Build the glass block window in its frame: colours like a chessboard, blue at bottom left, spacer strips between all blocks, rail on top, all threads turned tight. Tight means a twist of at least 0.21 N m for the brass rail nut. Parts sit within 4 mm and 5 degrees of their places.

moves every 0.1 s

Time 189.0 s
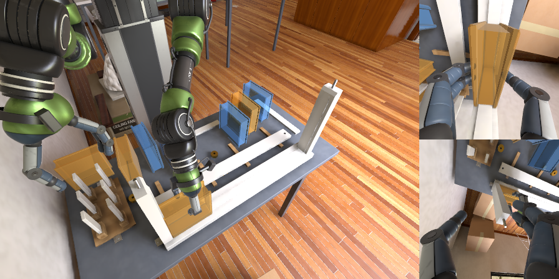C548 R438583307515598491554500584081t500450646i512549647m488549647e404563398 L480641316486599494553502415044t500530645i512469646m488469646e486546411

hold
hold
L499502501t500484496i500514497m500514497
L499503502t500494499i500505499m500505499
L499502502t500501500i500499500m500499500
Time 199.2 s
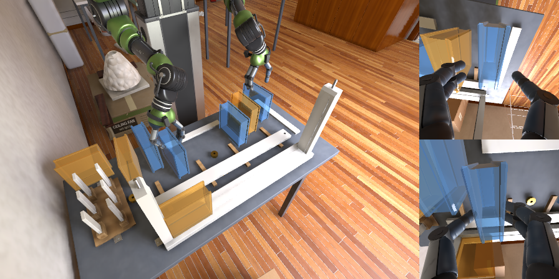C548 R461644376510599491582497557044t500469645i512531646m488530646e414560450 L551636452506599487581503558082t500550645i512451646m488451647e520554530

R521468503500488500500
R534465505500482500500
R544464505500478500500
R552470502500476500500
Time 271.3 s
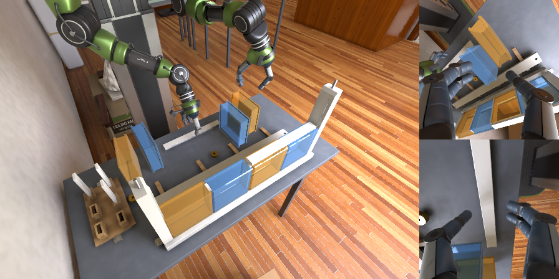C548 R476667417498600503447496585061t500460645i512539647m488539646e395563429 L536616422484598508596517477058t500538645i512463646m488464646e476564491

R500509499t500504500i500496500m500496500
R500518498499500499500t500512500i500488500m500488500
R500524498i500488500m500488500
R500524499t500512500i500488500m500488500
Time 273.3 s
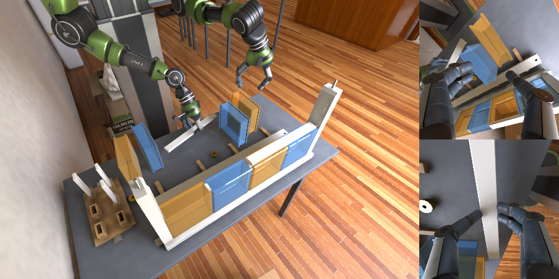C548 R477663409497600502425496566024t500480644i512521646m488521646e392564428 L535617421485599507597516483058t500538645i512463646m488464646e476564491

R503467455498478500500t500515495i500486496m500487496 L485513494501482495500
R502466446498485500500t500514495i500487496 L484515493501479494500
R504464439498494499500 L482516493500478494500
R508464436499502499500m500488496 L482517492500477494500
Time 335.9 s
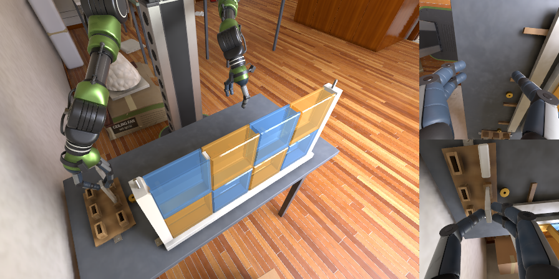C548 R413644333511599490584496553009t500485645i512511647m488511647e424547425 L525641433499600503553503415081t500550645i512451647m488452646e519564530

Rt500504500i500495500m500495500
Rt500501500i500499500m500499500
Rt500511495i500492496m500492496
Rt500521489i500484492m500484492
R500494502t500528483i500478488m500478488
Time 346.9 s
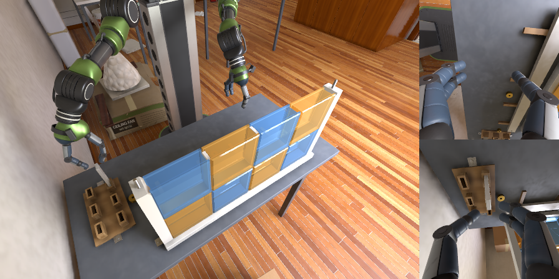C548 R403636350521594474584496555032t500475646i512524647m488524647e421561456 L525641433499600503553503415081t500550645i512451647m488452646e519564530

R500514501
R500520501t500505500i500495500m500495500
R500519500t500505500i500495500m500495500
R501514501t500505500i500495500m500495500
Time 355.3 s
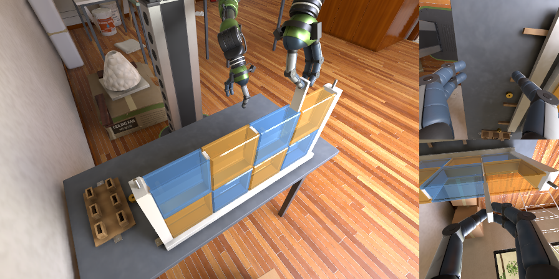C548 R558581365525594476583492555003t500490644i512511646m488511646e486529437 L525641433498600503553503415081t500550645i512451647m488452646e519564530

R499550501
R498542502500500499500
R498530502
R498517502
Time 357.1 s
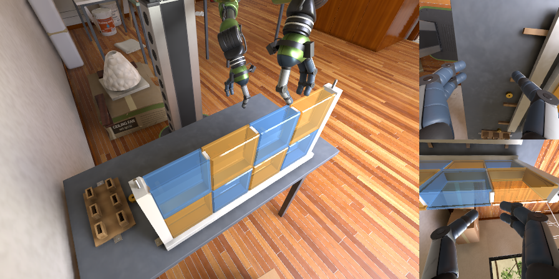C548 R554586363525595483577491563044t500469645i512530647m488530647e484530436 L525641433498600503553503415081t500550645i512451647m488452646e519564530

R468473481507480505500
R470478482506483504500
R476483487504487503500
R482488491503490502500
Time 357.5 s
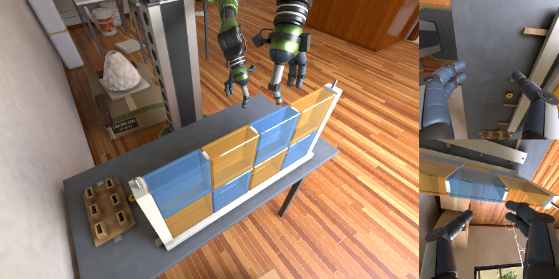C548 R545578357522597495563490577057t500462645i512537647m488537647e479531431 L525641433498600503553503415081t500550645i512451647m488452646e519564530

R489493496
hold
R498498500
hold
hold
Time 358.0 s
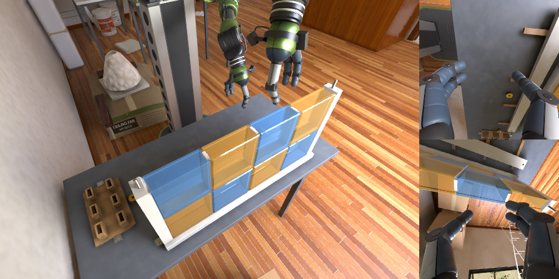C548 R542577356521598497559489580058t500462645i512537647m488537647e478532430 L525641433498600503553503415081t500550645i512451647m488452646e519564530

R499499501
B501498500
B506490500
B512479500
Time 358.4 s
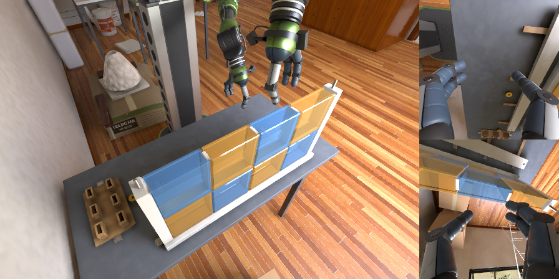C548 R542576354521598497559490580058t500462645i512537647m488537647e477532428 L524641431498600502553503415081t500550645i512451647m488452646e518564529

R497501497500500500500 B518469500
B523460500
B528453500
R497500499 B531448500
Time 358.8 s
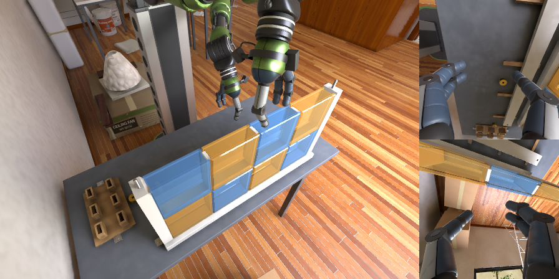C548 R531577334521598497559490580058t500462645i512537647m488537647e468531411 L514641411499600503553503415081t500550645i512451647m488452646e509564511

B533445500
B533445500
B531447500
B529450500
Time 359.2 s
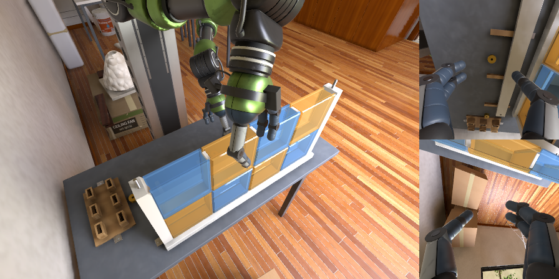C548 R518577310521598497559489580058t500462645i512537647m488537647e455532387 L501641387499600503553503415081t500550645i512451647m488452646e497564487

B526455500
B522463500
B516473500
B510483500
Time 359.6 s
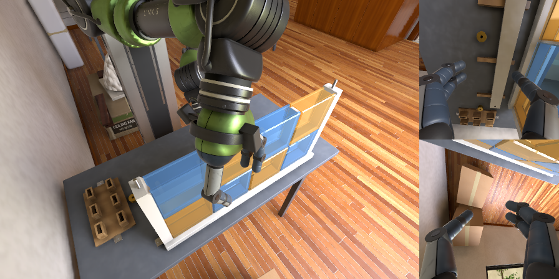C548 R510577294521598498559489580058t500462645i512537647m488537647e446532370 L493641371499600503553503415081t500550645i512451647m488452646e488564470

hold
hold
hold
hold
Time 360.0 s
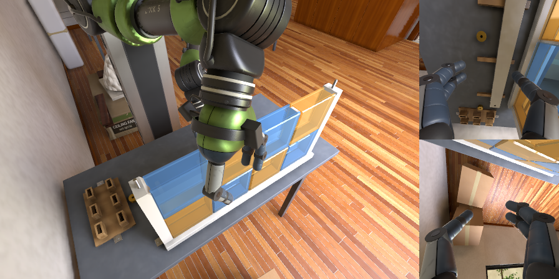C548 R511576295521598497559490580058t500462645i512537647m488537647e446532369 L494641372498600502553503415081t500550645i512451647m488452646e487564469

hold
hold
hold
hold
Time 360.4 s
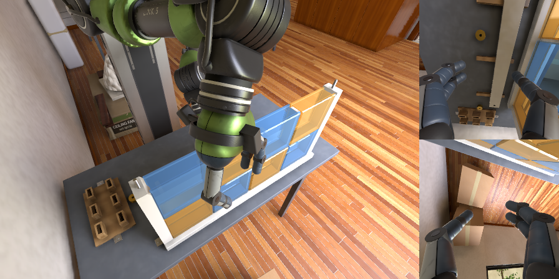C548 R510577293521598497559489580058t500462645i512537647m488537647e446532368 L493641370499600503553503415081t500550645i512451647m488452646e487564468

hold
hold
hold
hold
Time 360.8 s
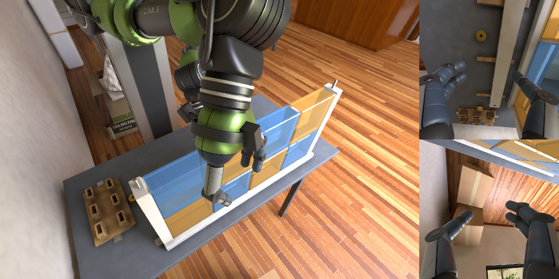C548 R510577294521598497559490580058t500462645i512537647m488537647e446532368 L493641371498600502553503415081t500550645i512451647m488452646e487564469

hold
hold
L507506500
L516515500
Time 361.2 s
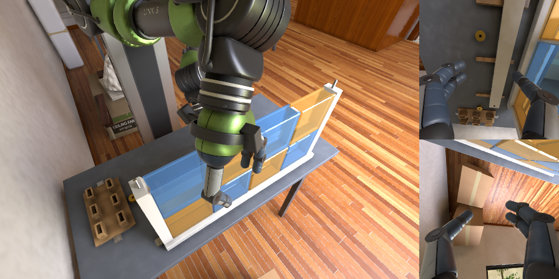C548 R510577294521598497559490580058t500462645i512537647m488537647e446532368 L494642371499600503553503415081t500550645i512451647m488452646e487564468

L530528498
L540538496
L542544495
L538544495
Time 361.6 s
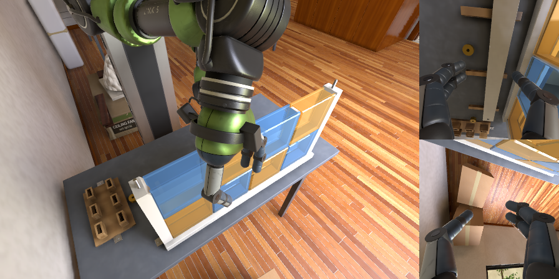C548 R510577294521598497559490580058t500462645i512537647m488537647e446532368 L506655370498600503553503415081t500550645i512451647m488452646e488563463

L527536496
L517526497
L509515499
L504508500
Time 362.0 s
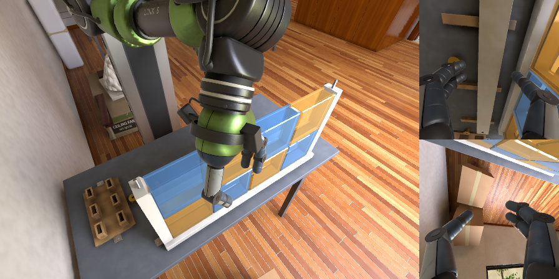C548 R510577294521598497559490580058t500462645i512537647m488537647e446532368 L512663369498600503553503415081t500550645i512451647m488452646e491562456

L501503500500500500500
hold
hold
hold
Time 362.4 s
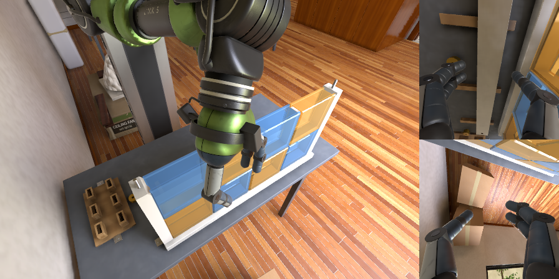C548 R510577294521598497559490580058t500462645i512537647m488537647e446532368 L513664369498600503553503415081t500550645i512451647m488452646e491562454

L499508502t500495500i500504500m500505500
L498517502t500487500i500512500m500512500
L498523502t500487500i500512500m500512500
L498522501t500488500i500512500m500512500
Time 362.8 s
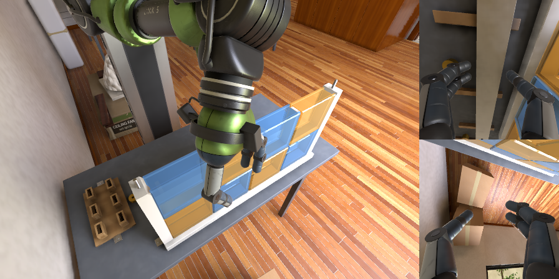C548 R510577294521598497559490580058t500462645i512537647m488537647e446532368 L512669369498600503553503415059t500538645i512462647m488462646e491561451

L499516501t500489500i500512500m500512500
L499509501t500493499i500505499m500505499
Lt500500501i500502500m500502500
Lt500491498i500507499m500507499
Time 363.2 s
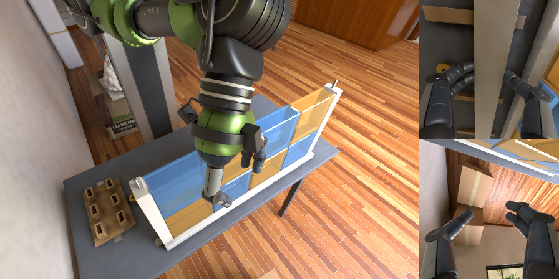C548 R510577294521598497559490580058t500462645i512537647m488537647e446532368 L512673369498600503553503415048t500533646i512468646m488468646e492559447

Lt500479494i500516497m500516497
Lt500469488i500523494m500523494
Lt500471489i500521494m500521494
Lt500473490
R495501500500499500500 L500494501t500475492i500520495m500520495
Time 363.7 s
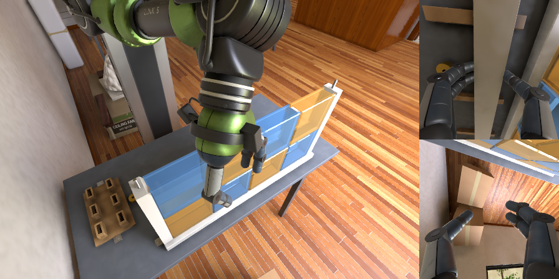C548 R510577294521598497559490580058t500462645i512537647m488537647e446532368 L512673369498600503553504415044t500530644i512470646m488470646e492559447

R488506497500498500500 L499486502t500476492i500519495
R477513492500495500500 L498471503499500499500m500519495
R464521487501492500500 L495454506t500477493
R453528483501490500500 L493441508498499499500
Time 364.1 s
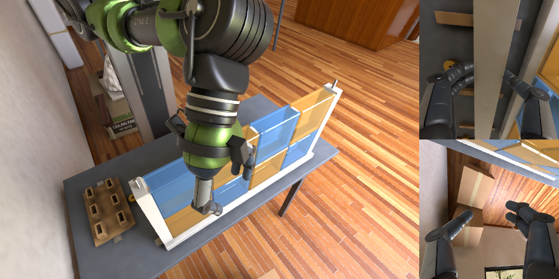C548 R505581291521598499555489583058t500462645i512537647m488537647e442535368 L512666370499600503553503415044t500530645i512469646m488469646e491562455

R445532480501489500500 L492430508
R442534479500488500500 L493426505
R441535478500487500500 L494424502
R441536478500487500500 L496425500499500500500
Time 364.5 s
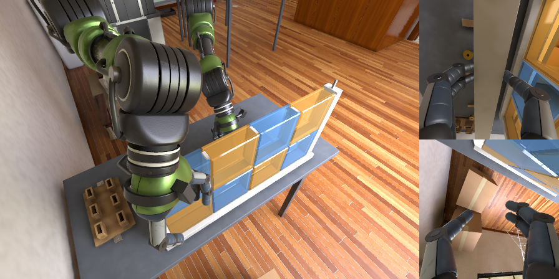C548 R487592284521598502544488589058t500462645i512537647m488537647e431541367 L510644372499600501554501416044t500530645i512469646m488469646e488564468

R441537479500487500500 L497425499
R441537483500487500500 L498425498
R440536488499487499500 L499425497
R440536497499487499500 L502426493499500500500
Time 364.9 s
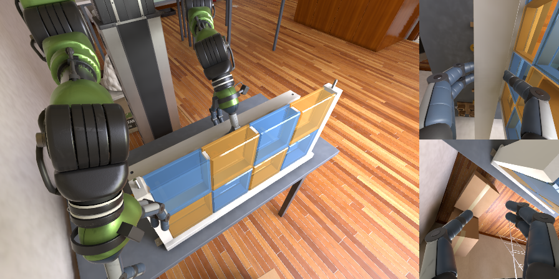C548 R468604277520598506530488595058t500462645i512537647m488537647e421545367 L509620371499600500554501416044t500530645i512469646m488469646e488564472

R441536507498486499500 L507428487
R445537521498486500500 L512431481
R452537534498487501500 L517434474500499501500
R460537544498487502500 L521439469501499501500
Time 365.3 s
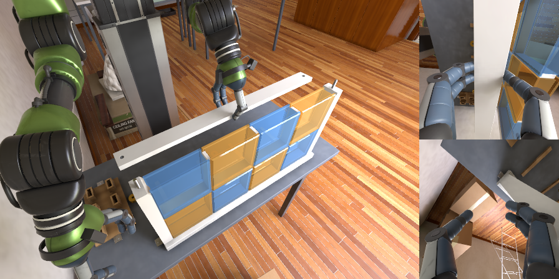C548 R450616281520598508515489598058t500462645i512537647m488537647e410552374 L512598365499600500554500416044t500530645i512469646m488469646e489563463

R467537551498488503500 L526444463
R473538554498488504500 L528456461501500500500
R477540556498488506500 L528472461502501500500
R481541557497488507500 L524487467
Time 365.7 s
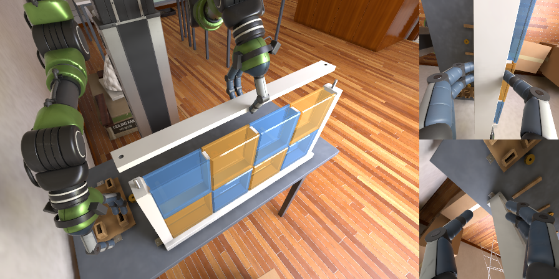C548 R439629297514599508502492600058t500462645i512537647m488537647e403560391 L521584353498600501554502416044t500530645i512469646m488469646e494559446

R484542558498488508500 L518499476501501500500
R485542558498489509500 L511503486
R485542557498489509500 L505504494
R486542557498488509500
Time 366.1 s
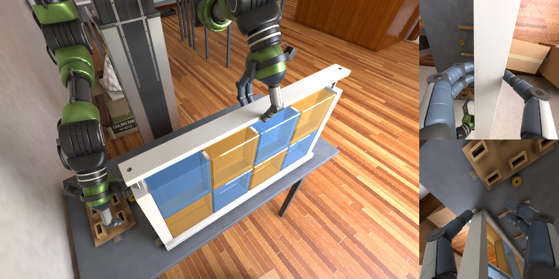C548 R434643315504600506489494599058t500462645i512537647m488537647e398563407 L526584347498600503553503415044t500530645i512469646m488469646e497556439

R486543556498488509500 L500500500500500500500
R488543551498488509500
R489541543498490508500
R492534533498491506500 L500498501
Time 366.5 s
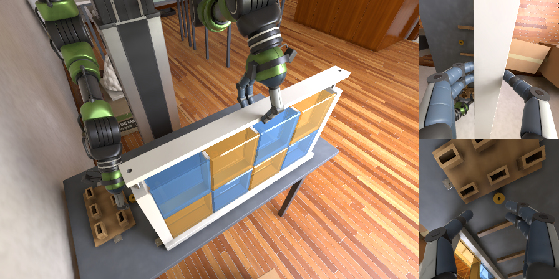C548 R429657331493600503477495597058t500462645i512537647m488537647e393564417 L526585346498600503553503415044t500530645i512469646m488469646e497556439

R494526523499493505500
R497517514
R498510508
R499505504
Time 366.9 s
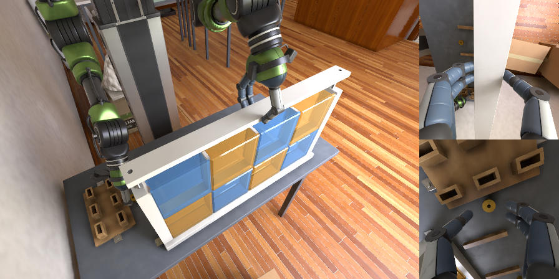C548 R427664337489599502471495596058t500462645i512537647m488537647e392564418 L526585346498600503553503415044t500530645i512469646m488469646e497556439

hold
hold
hold
hold
Lt500478494i500518495
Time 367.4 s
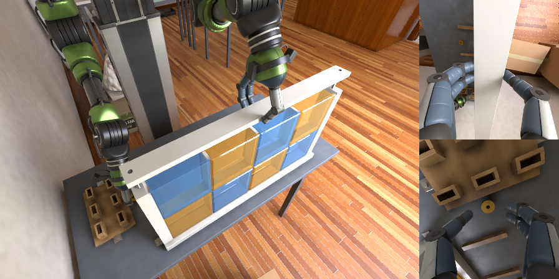C548 R427665337489599502471495596058t500462645i512537647m488537647e392564418 L526585346498600503553503415044t500530645i512469646m488469646e497556439

R501499501
hold
hold
hold
L500501500
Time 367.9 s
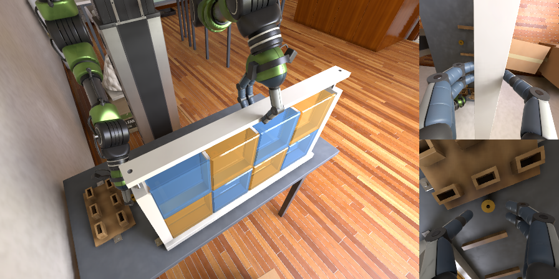C548 R427665337489599502471495596058t500462645i512537647m488537647e393564418 L526585346498600503553503415044t500531645i512469646m488469646e497556439

L500504500
L500507500
L500507501
L500506501
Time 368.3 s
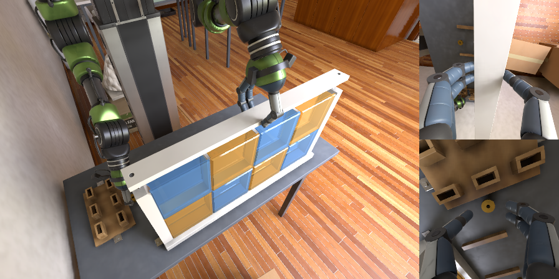C548 R427665337489599502471495596058t500462645i512537647m488537647e393564418 L526588346498600503553504415044t500531645i512469646m488469646e497556439

L500504501
L500502500
L501500499
L501499501
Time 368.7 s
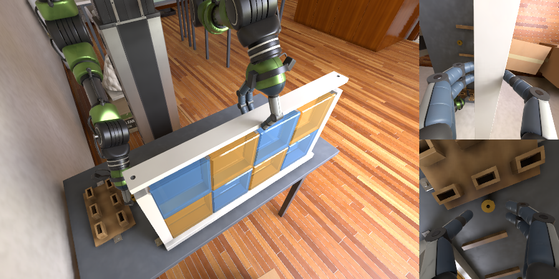C548 R427665337489599502471495596058t500462645i512537647m488537647e393564418 L527589345498600503553504415044t500530645i512469646m488469646e497556439

L502498503
L500498504
L499497504
L497497503
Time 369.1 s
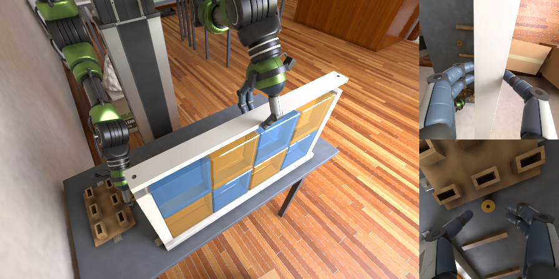C548 R427665337489599502471495596058t500462645i512537647m488537647e393564418 L527589346498600503553503415044t500531645i512469646m488469646e497557440

L496497501t500479494m500518495
L497498499
L498498499
L500498500
L500499501
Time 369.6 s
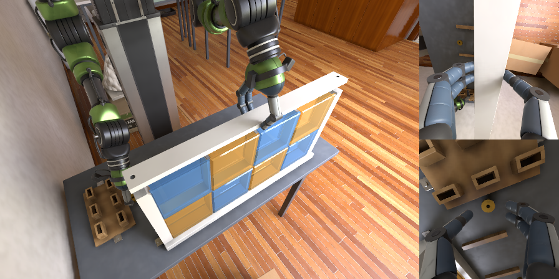C548 R427665337489599502471495596058t500462645i512537647m488537647e393564418 L526590346498600503553503415044t500531645i512470646m488470646e496556440

hold
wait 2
L500498501
hold
hold
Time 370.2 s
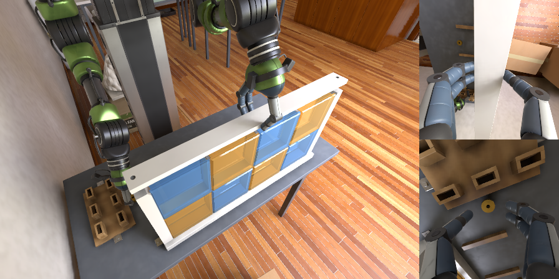C548 R427665337489599502471495596058t500462645i512537647m488537647e393564418 L526590346498600503553503415044t500531645i512470646m488470646e496557440

L500501502501500500500
L500505502
L500509502
L500511502
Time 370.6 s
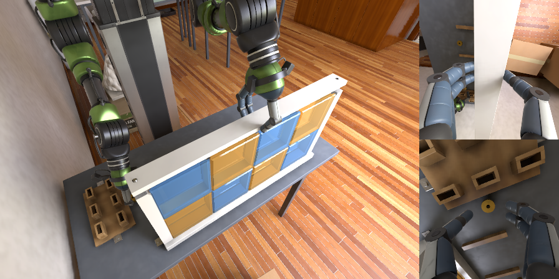C548 R427665337489599502471495596058t500462645i512537647m488537647e393564418 L526592346498600504553504415044t500531645i512470646m488470646e496557440

L500510502
L500509501
L499506501
L499504501
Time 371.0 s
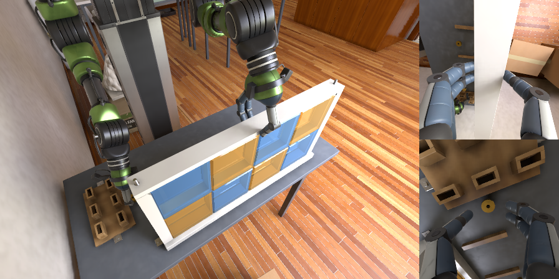C548 R427665337489599502471495596058t500462645i512537647m488537647e393564418 L527596346498600504553504415044t500531645i512469646m488470646e496557441

hold
L500501502
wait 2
L500503502t500484496i500513497m500513497
L499504502t500494499i500505499m500505499
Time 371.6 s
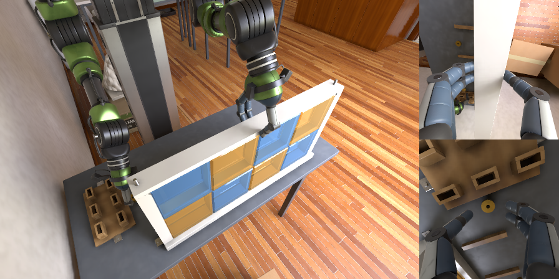C548 R427665337489599502471495596058t500462645i512537647m488537647e393564418 L527596346498600504553504415045t500531645i512469646m488469646e496557441

L499503502t500501500i500499500m500499500
L499500502t500502500i500498500m500498500
L500490502t500503500i500497500m500497500
L498479504t500504500i500496500m500496500
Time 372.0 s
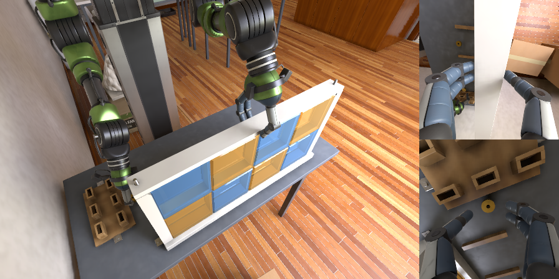C548 R427665337489599502471495596058t500462645i512537647m488537647e393564418 L526595346498600504553504415051t500534645i512467646m488467646e496557441

L492470515499498500500t500508500i500493500m500493500
L483469529498497500500t500506500
L474478544497495499500
R500499501 L469491552497494499500
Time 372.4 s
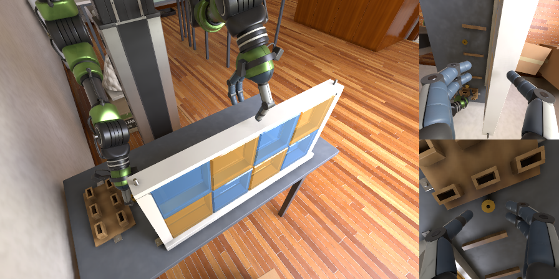C548 R427665337489599502471495596058t500462645i512537647m488537647e393564418 L521587355499600501556502417063t500540645i512461646m488461646e494559446

L469513552499494500500
L473532546500494501500
L478550537500495502500
L482561530500495502500
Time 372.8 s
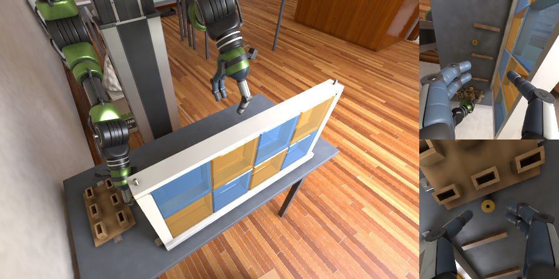C548 R427665337489599502471495596058t500462645i512537647m488537647e393564418 L511597369498600500562501421063t500541645i512461646m488461646e489563463

L485568525501495502500
L487570523501495502500
L488571522501495502500
L488571521500495502500
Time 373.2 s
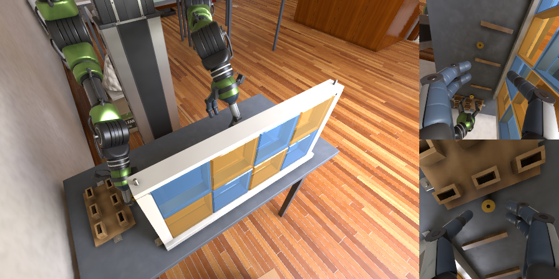C548 R427665337489599502471495596058t500462645i512537647m488537647e393564418 L507620376496600501566504425063t500541645i512461646m488461646e487564473

L488571520500496502500
L489572520500496502500
L489571519500496502500
L490570518500496502500
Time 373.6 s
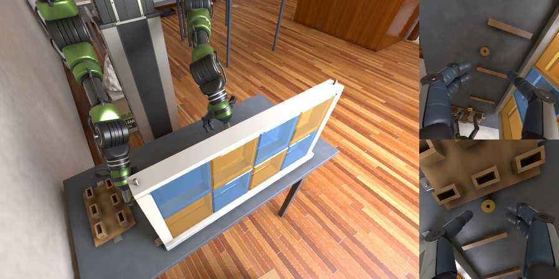C548 R427665337489599502471495596058t500462645i512537647m488537647e393564418 L503644382493600501569506428063t500541645i512461646m488461646e487564477

L491564515500496502500
L493556513500496502500
L495542509
L496529507500498501500
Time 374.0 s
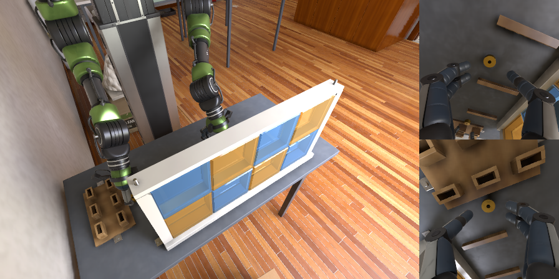C548 R427665337489599502471495596058t500462645i512537647m488537647e393564418 L501662385491600501572507431063t500541645i512461646m488461646e487564473

L498517504
L499509502
hold
hold
